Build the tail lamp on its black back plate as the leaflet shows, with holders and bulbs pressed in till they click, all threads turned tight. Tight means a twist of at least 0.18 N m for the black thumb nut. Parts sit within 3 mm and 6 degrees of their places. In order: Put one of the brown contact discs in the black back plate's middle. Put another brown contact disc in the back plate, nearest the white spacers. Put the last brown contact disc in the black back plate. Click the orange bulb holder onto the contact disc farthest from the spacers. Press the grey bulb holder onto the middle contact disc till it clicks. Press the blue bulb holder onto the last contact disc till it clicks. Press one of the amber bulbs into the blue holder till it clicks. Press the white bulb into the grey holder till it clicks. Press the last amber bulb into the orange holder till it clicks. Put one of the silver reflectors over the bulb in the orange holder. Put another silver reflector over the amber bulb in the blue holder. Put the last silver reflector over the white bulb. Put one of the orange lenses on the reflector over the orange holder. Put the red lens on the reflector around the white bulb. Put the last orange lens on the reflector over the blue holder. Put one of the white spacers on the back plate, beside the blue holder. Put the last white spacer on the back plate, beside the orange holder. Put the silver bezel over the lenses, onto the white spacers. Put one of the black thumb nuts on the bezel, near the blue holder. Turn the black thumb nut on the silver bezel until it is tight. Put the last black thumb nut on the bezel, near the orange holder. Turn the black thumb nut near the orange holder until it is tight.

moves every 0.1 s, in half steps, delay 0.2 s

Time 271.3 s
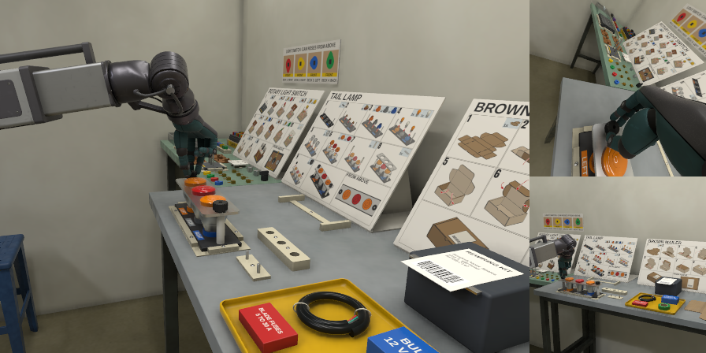C513 R462549468500600500527500596018t515529621i524563623m506563622r492530575l482531567e434502436

R499500498500598500500t501508498r500499496l501500496
R499500498500606500500t502510498m500495498r500499496l501499496
R499500498500608500500t502511497i499493499m500494498r500499496l501499496
R499500498500608500500t503512496m500493497r500499496
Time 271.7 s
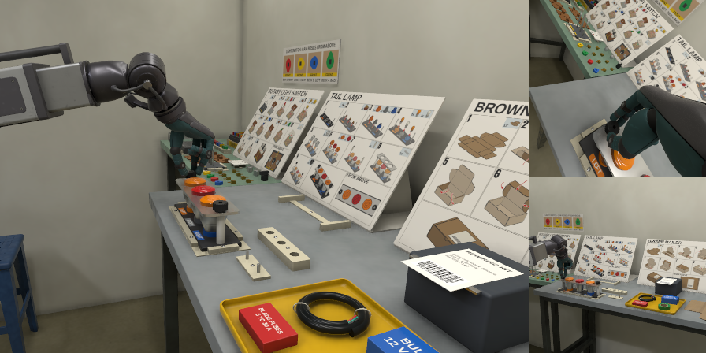C513 R462549468499600500579501561018t514530622i523563623m506563623r492529571l483531562e419502442

R498500501499606498500i499492498r500499496l500500498
R498500501499608498500m499493497r500500496l500501498
R500500500498608501500
R502500499498608501500
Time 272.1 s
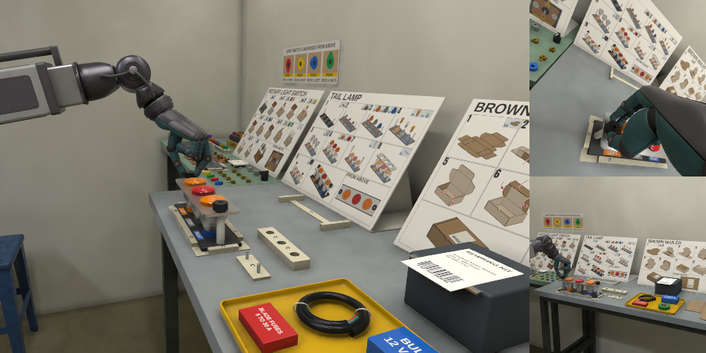C513 R461549468499600501599501484017t514531621i524563623m507563623r492528566l483530558e411503458

R502500499498608501500r500500497
R502500499498608501500
R502500499499608503500
R502500499499608503500
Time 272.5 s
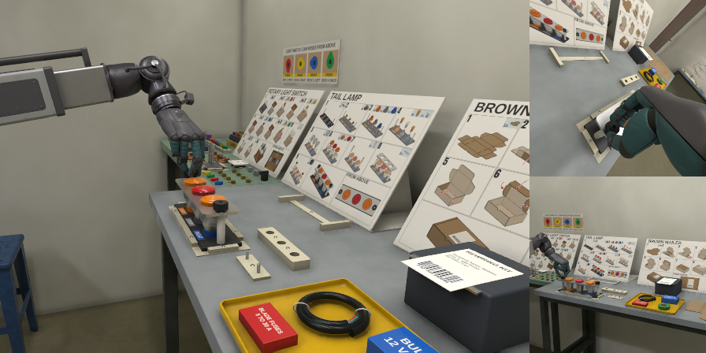C513 R461549468500600501556501417017t515530621i524563623m506562622r492528564l483531557e421502476

R502500499499584503500
R504500498499542503500
hold
Rt502508498i499495499m500497499
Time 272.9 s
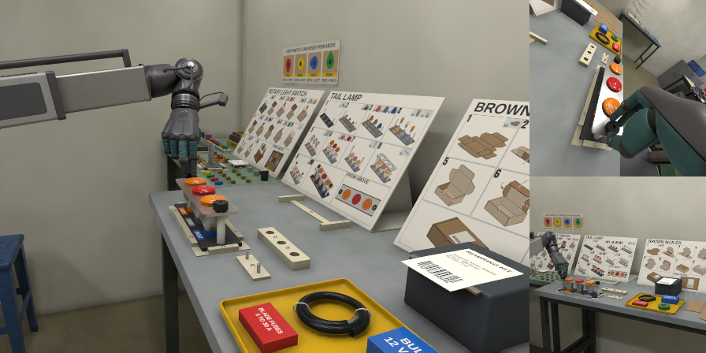C513 R462549468500600500501500400017t514530621i524563623m506562622r492528564l483531557e436501483

hold
R502498499498496501500t501504499i499497500m500498500r500500499
R502498499500490500500t500501500i500499500m500499500r500500501
R501496497500466500500t500500499i500500499m500500499r499500500
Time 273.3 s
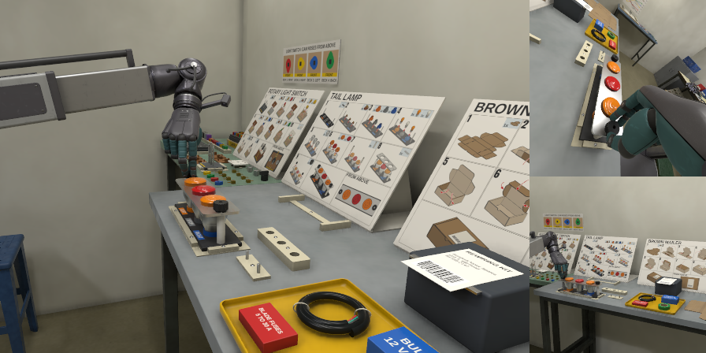C513 R462548468500600500501500400018t514529622i524563623m506562623r492528564l483531557e436501483

R499494498500430500500t500499500i500501500m500501500r500500499
R499494498500404500500i500502500m500501500r500500499
R499494498500396500500t500499500i500503500m500502500
R501496497501394497500t500497500i500504500m500504500
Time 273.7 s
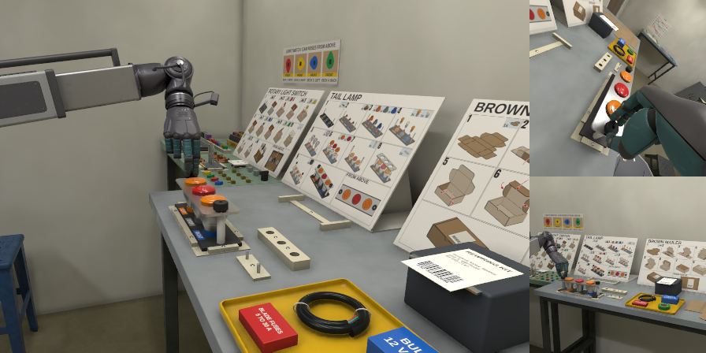C513 R461548468499600500546500411021t514528622i524565623m506564623r492528565l483531557e424501478

R501498497501394497500t500498500i500502500r500500501l500500501
R499500498502394499500i500502500m500504500r499501506l500500502
R501500497502394499500l500500509
R503500496501394497500i500501500r499502509l500500506
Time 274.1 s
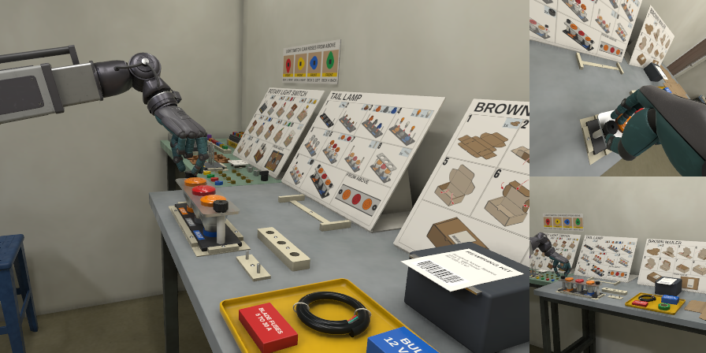C513 R461548468498600499596501472026t514526622i524568623m506568623r492528567l483531558e412501462

R503500496504394498500i500501500r500502507l499501508
R503502496504394498500
R503504496502396499500r500501503l500501506
R504504498503396501500l500501504
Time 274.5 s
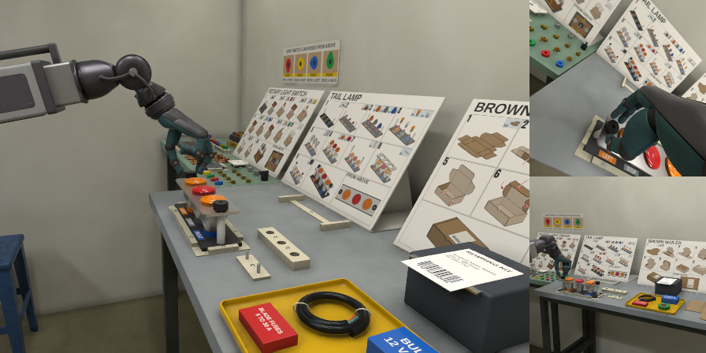C513 R461548468499600499587501550028t514526622i524569623m506569623r492531576l482531567e416502445

R505502497503394501500
R505502497503418501500t501500500
R504502498503460501500
hold
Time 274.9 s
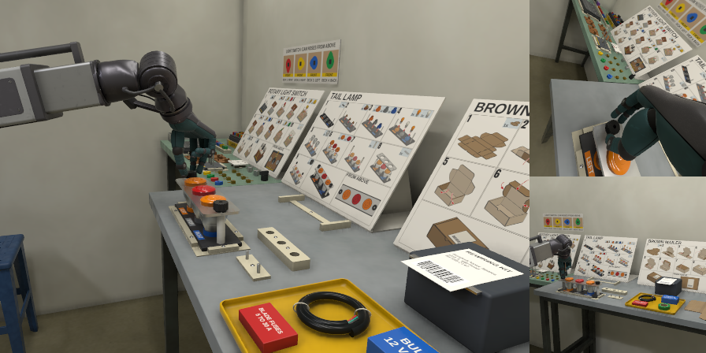C513 R462549468500600499532501595028t515526622i524569623m506569623r491531578l482532570e432502437

hold
hold
Rt500503500i500495500m500497500
Rt500504500i500493499m500496500
Rt500504500i500493499m500496500
